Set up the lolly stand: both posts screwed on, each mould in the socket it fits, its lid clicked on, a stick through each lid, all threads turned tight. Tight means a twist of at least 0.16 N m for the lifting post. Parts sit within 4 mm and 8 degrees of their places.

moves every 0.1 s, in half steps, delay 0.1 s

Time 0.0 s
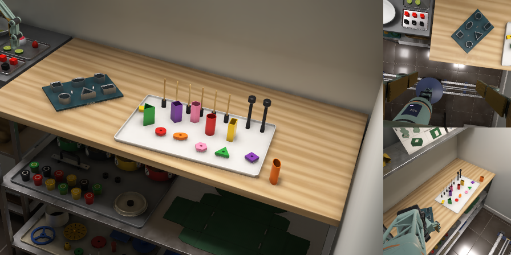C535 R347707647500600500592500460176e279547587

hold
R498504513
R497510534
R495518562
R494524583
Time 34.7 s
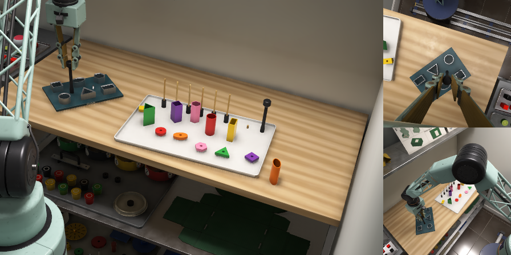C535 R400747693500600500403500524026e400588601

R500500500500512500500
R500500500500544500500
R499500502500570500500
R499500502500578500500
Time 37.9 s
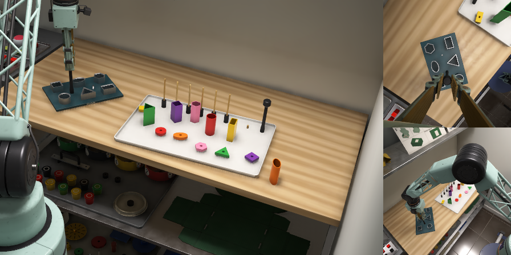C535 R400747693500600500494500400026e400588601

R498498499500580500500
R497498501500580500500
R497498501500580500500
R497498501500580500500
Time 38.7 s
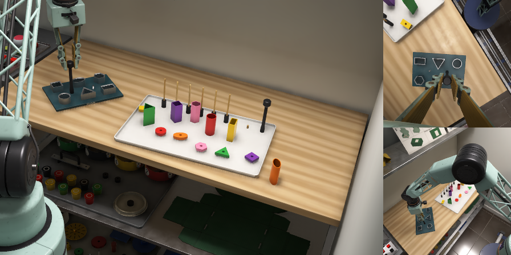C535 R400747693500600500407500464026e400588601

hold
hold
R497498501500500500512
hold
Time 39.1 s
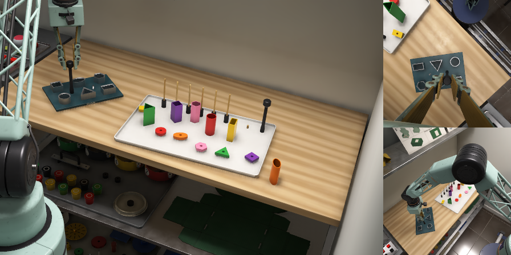C535 R400747693500600500403500477026e400588601

hold
R500500500
R500500500500494500500
R500500500500466500500
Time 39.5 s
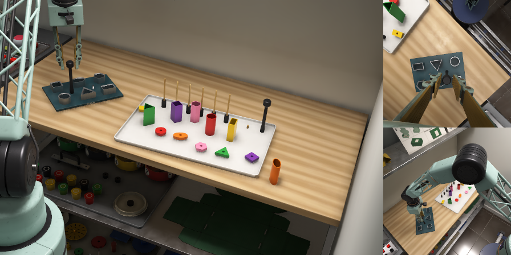C535 R399747693500600500403500476038e400588601

R500500500500434500500
R500502500500420500500
R500500500500420500500
R500500500500420500500
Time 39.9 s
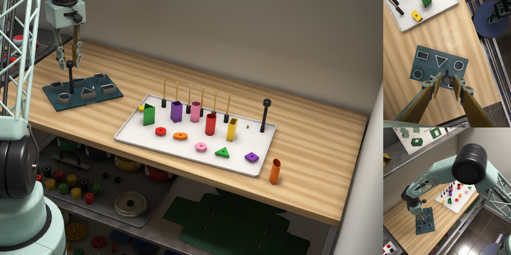C535 R399747693500600500425500434038e400588601

R500500500500420500500
R500500500500420500500
R500500500499420502500
R500500500499420502500
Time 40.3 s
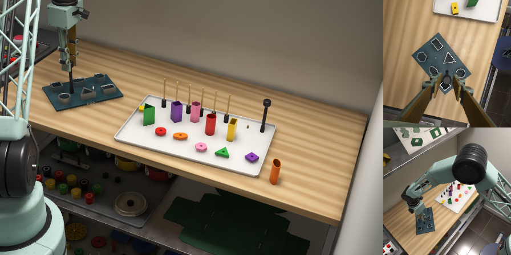C535 R399747693500600500477500403038e400588601

R502500501500420500500
R500500500500420500500
R500500500500422500500
R500500500500422500500
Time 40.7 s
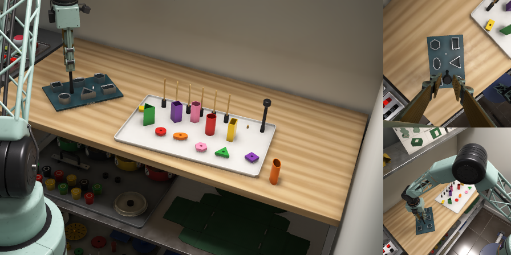C535 R399747693500600500537500407038e401588601

R501500498500420500500
R500500500500420500500
R500500500500420500500
R500500500500420500500
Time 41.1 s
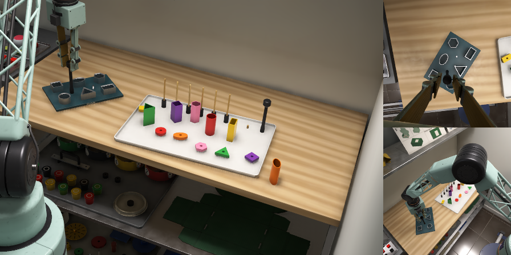C535 R400747693500600500584500446038e401588601

R500500500500420500500
R500500500500420500500
R500500500500422500500
R500500500500422500500
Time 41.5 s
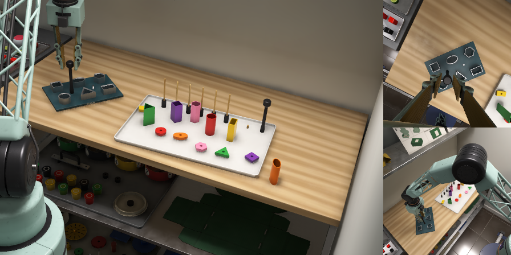C535 R400747693500600500600500504038e401588601

R500500500500420500500
R500500500500420500500
R500500500500420500500
R500500500500420500500
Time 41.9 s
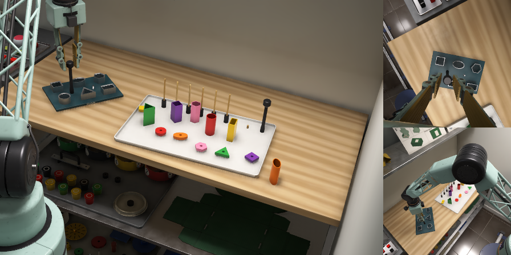C535 R400747693500600500580500561038e400588601

R500500500500420500500
R500500500500420500500
R500500500500420500500
R500500500500420500500
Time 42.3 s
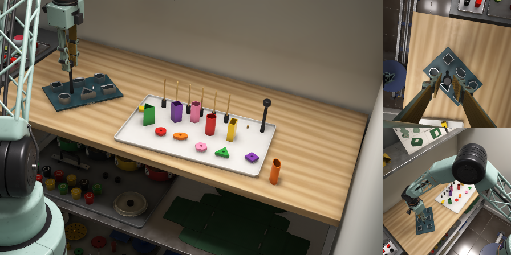C535 R400747693500600500530500595038e400588601

R500500500500420500500
R500500500500420500500
R500500500500422500500
R500500500500422500500
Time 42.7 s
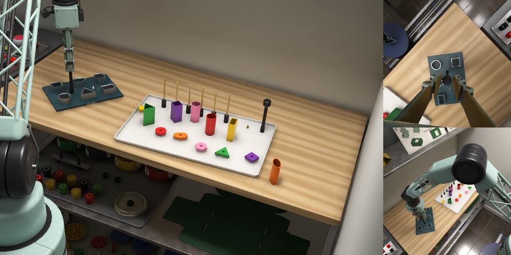C535 R400747693500600500469500595038e400588601

R500500500500420500500
R500500500500420500500
R500500500500420500500
R500500500500420500500
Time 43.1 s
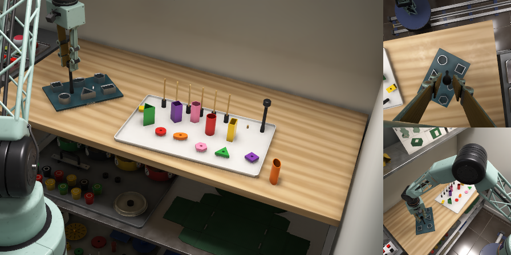C535 R400747693500600500420500560038e400588601

R500500500500430500500
R500500500500462500500
R500500500500490500500
hold
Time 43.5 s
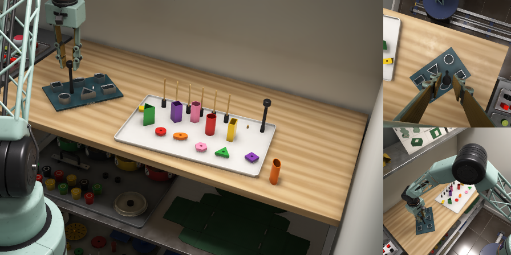C535 R400747693500600500403500524038e400588601

R500500500500500500462
hold
hold
hold
hold
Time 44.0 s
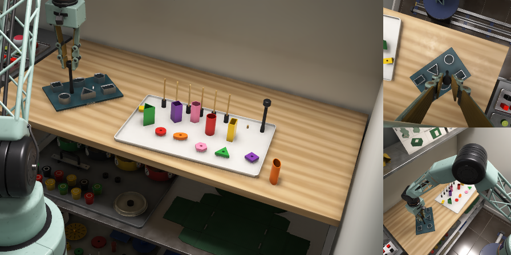C535 R400747693500600500403500524026e400588601

hold
R499498502499510502500
R499498502499542502500
R500498500502570501500
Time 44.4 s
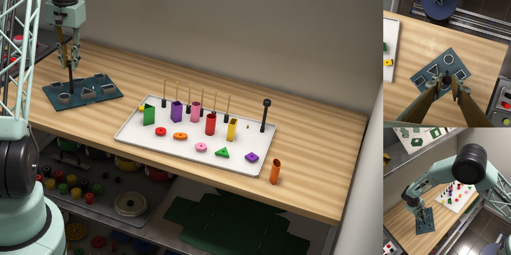C535 R400747693500600499405500531026e400588601

R500498500502580501500
R499498502500580500500
R499498502500580500500
R500498500502580501500
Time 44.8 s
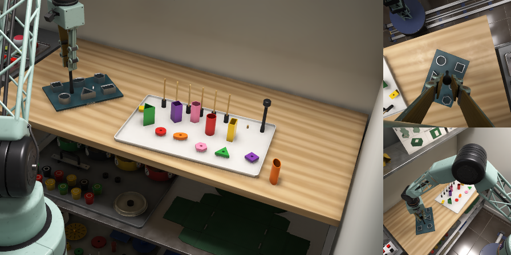C535 R400747693500600500439501579026e400588602

R500498500500580500500
R500498500500578500500
R500498500502580501500
R500498500500580500500
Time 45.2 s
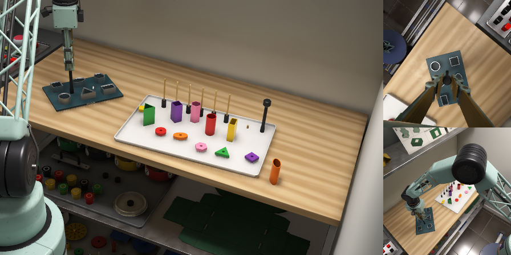C535 R400747693500600500495500600026e400588601

R500498500500580500500
R501498498500580500500
R500498500500580500500
R501498498500580500500
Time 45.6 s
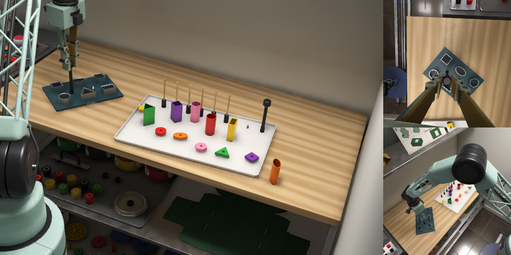C535 R400747693500600500554500584026e401588602

R501498498500580500500
R499498497500580500500
R499498497500580500500
R499498497500580500500
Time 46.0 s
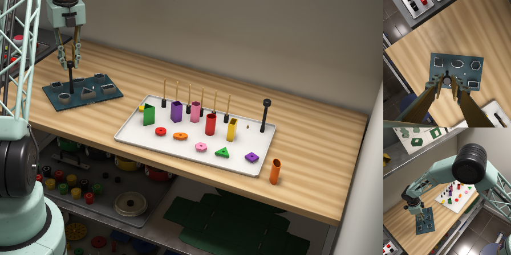C535 R400747693500600500593500538026e401588601

R499498497500580500500
R499498497500580500500
R499498497500580500500
R499498497500580500500
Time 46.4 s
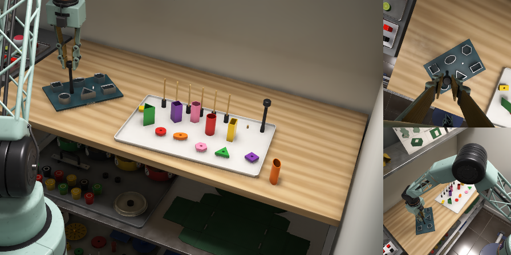C535 R400747693500600500597500477026e401588601

R499498497500580500500
R498498499500580500500
R498498499500580500500
R498498499500580500500
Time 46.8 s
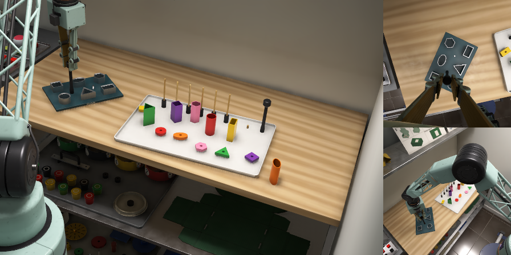C535 R400747693500600500566500425026e401588601

R498498499499580502500
R498498499499580502500
R498498499500580500500
R496498498500580500500
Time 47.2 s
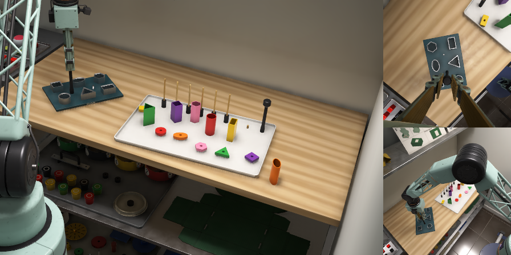C535 R400747693500600500511500401026e401588601

R498498499499580502500
R498498499499578502500
R497498501499580502500
R497496501500580500500
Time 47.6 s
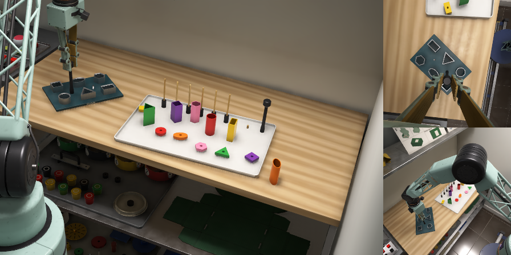C535 R400747693500600500452500412026e400588601

R497496501500580500500
R497496501500580500500
R497496501500580500500
R497496501502564501500
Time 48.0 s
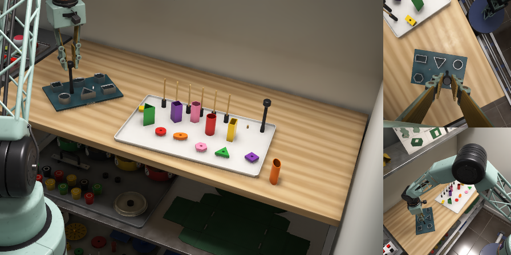C535 R400747693501600500410500456026e400588601

R497496501502532501500
hold
hold
R499496502500498500512
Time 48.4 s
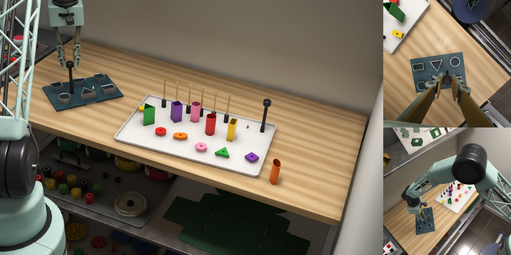C535 R400747693500600500403500477026e400588601

hold
hold
hold
hold
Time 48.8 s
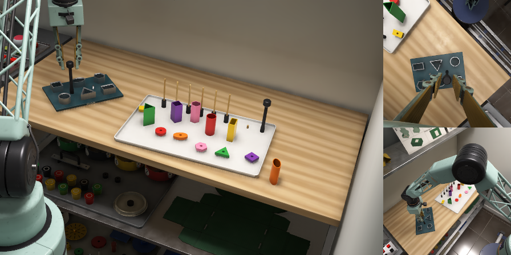C535 R400747693500600500403500476038e400588601

hold
R500500500500496500500
R500500500500470500500
R500500500499438502500
R500500500499420502500
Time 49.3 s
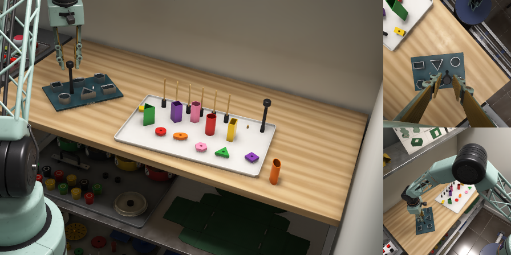C535 R400747693500600500406500467038e400588601

R500502500500418500500
R498500499500418500500
R500500500500420500500
R502500501500420500500
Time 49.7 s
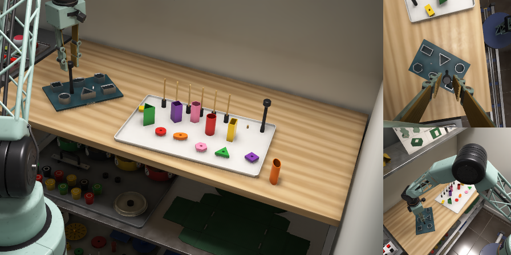C535 R399747693500600500442500419038e400588601

R500500500500420500500
R500500500500418500500
R500500500500418500500
R500500500500420500500
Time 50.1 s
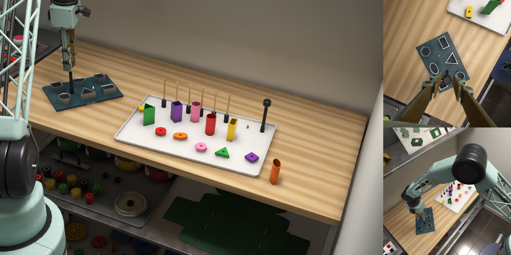C535 R400747693500600500500500400038e400588601

R500500500500420500500
R500500500500418500500
R500500500500418500500
R500500500500424500500
